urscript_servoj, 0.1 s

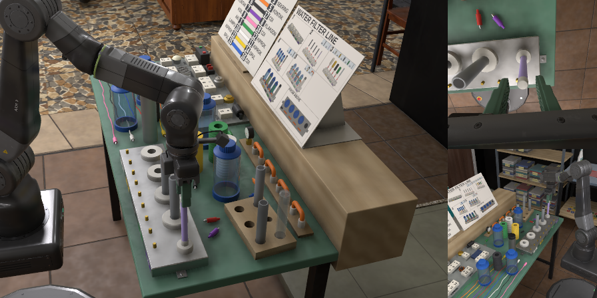R joints 22 27 81 1 72 -26, 476 -238 197, 0 2 -100, 6 -100 -2, 38. Torso joints 395. Base. Camera 330 -1166 957, 21 80 -56, 97 -23 2
servoj([0.3905, 0.4683, 1.4198, 0.0165, 1.2603, -0.4595])
rq_move(168)
set_torso([0.395])
set_base([0.000, 0.000, 0.0000])

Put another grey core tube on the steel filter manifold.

servoj([0.3876, 0.4626, 1.3696, 0.0166, 1.3181, -0.4557])
rq_move(154)
